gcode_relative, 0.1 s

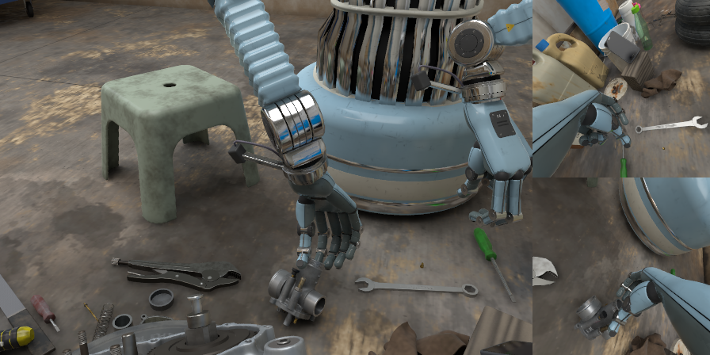R 486 -69 88, 61 3 -79, -76 29 -57, 62, tips 16 50 128, 25 128 127, 7 128 127, -11 129 122, -27 132 107. L 366 160 168, -28 -24 -93, -71 -60 37, 27, tips 16 -67 127, 26 -110 127, 7 -111 127, -9 -63 72, -20 -61 63. Camera 1048 31 581, -82 -26 -52, -30 95 0

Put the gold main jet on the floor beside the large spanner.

T1 G91 G1 X-7.4 Y3.0 Z9.0 A0.0 B0.0 C0.0 S62.4
